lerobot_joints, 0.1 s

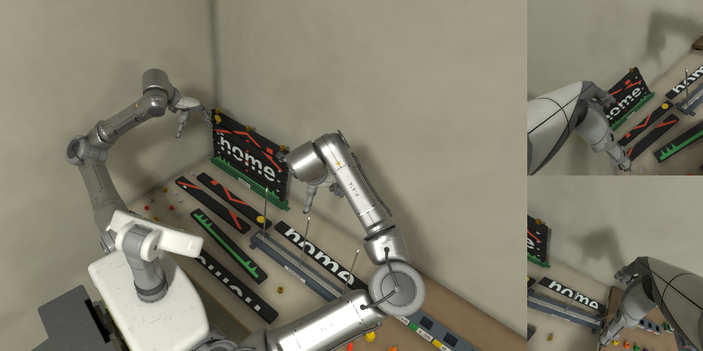R joints 108 48 -58 94 -99 100 -111, 563 -27 494, 0 0 -100, 100 0 0, 104, tips 9 -10 133, 25 112 135, 7 113 135, -11 113 131. L joints 14 92 33 121 94 -98 35, 464 490 475, 0 0 -100, -100 0 0, 104, tips 9 10 133, 25 -112 135, 6 -113 135, -11 -113 131. Torso joints 702. Base. Camera -63 -486 1270, 49 55 -68, 77 -63 4
{"right_j1.pos": 108.0, "right_j2.pos": 47.6, "right_j3.pos": -57.9, "right_j4.pos": 94.4, "right_j5.pos": -99.2, "right_j6.pos": 100.3, "right_j7.pos": -111.5, "right_grip.pos": 100, "right_thumb_x.pos": 8.8, "right_thumb_y.pos": -9.9, "right_thumb_z.pos": 133.1, "right_index_x.pos": 24.9, "right_index_y.pos": 112.2, "right_index_z.pos": 134.9, "right_middle_x.pos": 6.5, "right_middle_y.pos": 112.7, "right_middle_z.pos": 135.4, "right_ring_x.pos": -11.4, "right_ring_y.pos": 113.1, "right_ring_z.pos": 131.4, "left_j1.pos": 13.8, "left_j2.pos": 92.0, "left_j3.pos": 32.5, "left_j4.pos": 120.9, "left_j5.pos": 94.3, "left_j6.pos": -97.6, "left_j7.pos": 35.5, "left_grip.pos": 100, "left_thumb_x.pos": 8.8, "left_thumb_y.pos": 9.9, "left_thumb_z.pos": 133.1, "left_index_x.pos": 24.9, "left_index_y.pos": -112.5, "left_index_z.pos": 134.8, "left_middle_x.pos": 6.5, "left_middle_y.pos": -112.6, "left_middle_z.pos": 135.3, "left_ring_x.pos": -11.4, "left_ring_y.pos": -113.3, "left_ring_z.pos": 131.3, "t1.pos": 701.8, "forward.pos": 0.0, "left.pos": 0.0, "turn_left.pos": 0.0}

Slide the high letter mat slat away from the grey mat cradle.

{"right_j1.pos": 108.0, "right_j2.pos": 48.2, "right_j3.pos": -57.7, "right_j4.pos": 95.1, "right_j5.pos": -99.0, "right_j6.pos": 100.4, "right_j7.pos": -111.4, "right_grip.pos": 100, "right_thumb_x.pos": 8.8, "right_thumb_y.pos": -9.9, "right_thumb_z.pos": 133.1, "right_index_x.pos": 24.9, "right_index_y.pos": 112.2, "right_index_z.pos": 134.9, "right_middle_x.pos": 6.5, "right_middle_y.pos": 112.7, "right_middle_z.pos": 135.4, "right_ring_x.pos": -11.4, "right_ring_y.pos": 113.0, "right_ring_z.pos": 131.4, "left_j1.pos": 14.0, "left_j2.pos": 92.3, "left_j3.pos": 32.9, "left_j4.pos": 121.4, "left_j5.pos": 94.7, "left_j6.pos": -97.9, "left_j7.pos": 36.2, "left_grip.pos": 100, "left_thumb_x.pos": 8.8, "left_thumb_y.pos": 9.9, "left_thumb_z.pos": 133.1, "left_index_x.pos": 24.9, "left_index_y.pos": -112.5, "left_index_z.pos": 134.8, "left_middle_x.pos": 6.5, "left_middle_y.pos": -112.6, "left_middle_z.pos": 135.3, "left_ring_x.pos": -11.4, "left_ring_y.pos": -113.3, "left_ring_z.pos": 131.3, "t1.pos": 701.8, "forward.pos": -2.9, "left.pos": -11.5, "turn_left.pos": 4.2}
